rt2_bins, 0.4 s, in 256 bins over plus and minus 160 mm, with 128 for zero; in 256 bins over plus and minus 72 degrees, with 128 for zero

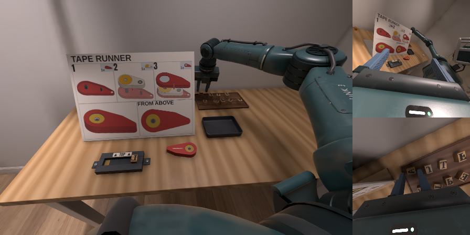R 626 -351 58, 25 -10 -96, -42 -91 -1, 33. L 289 355 328, 40 -91 -11, -80 -41 44, 110. Base. Head -19 42. Camera 108 -28 394, 70 -25 -67, -33 -94 0

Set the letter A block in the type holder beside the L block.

0 130 128 122 128 128 128 178 128 128 128 128 128 128 0 128 128 128 128 128
